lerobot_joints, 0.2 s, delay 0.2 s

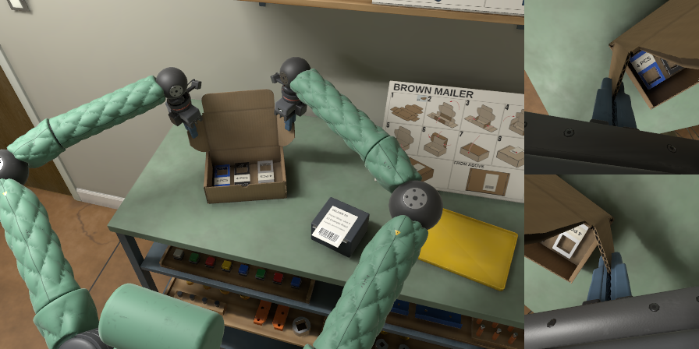R joints 115 22 -97 74 114 -91 -15, 885 -7 1119, 4 12 -99, 93 -37 -1, 2. L joints 127 49 -107 98 112 -90 20, 779 278 1118, 12 -7 -99, -45 -89 1, 2. Torso joints 477. Base. Camera -196 -347 2100, 64 26 -73, 31 -95 -7
{"right_j1.pos": 115.4, "right_j2.pos": 21.6, "right_j3.pos": -97.0, "right_j4.pos": 74.3, "right_j5.pos": 114.0, "right_j6.pos": -91.1, "right_j7.pos": -15.0, "right_grip.pos": 2, "left_j1.pos": 127.2, "left_j2.pos": 49.0, "left_j3.pos": -107.4, "left_j4.pos": 98.1, "left_j5.pos": 112.2, "left_j6.pos": -90.1, "left_j7.pos": 20.1, "left_grip.pos": 2, "t1.pos": 476.7, "forward.pos": 0.0, "left.pos": 0.0, "turn_left.pos": 0.0}

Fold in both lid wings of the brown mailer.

{"right_j1.pos": 117.8, "right_j2.pos": 22.1, "right_j3.pos": -99.7, "right_j4.pos": 78.2, "right_j5.pos": 113.8, "right_j6.pos": -87.9, "right_j7.pos": 4.8, "right_grip.pos": 0, "left_j1.pos": 129.2, "left_j2.pos": 47.5, "left_j3.pos": -109.6, "left_j4.pos": 99.9, "left_j5.pos": 111.1, "left_j6.pos": -89.2, "left_j7.pos": 39.5, "left_grip.pos": 0, "t1.pos": 478.0, "forward.pos": -0.1, "left.pos": -0.1, "turn_left.pos": 0.0}
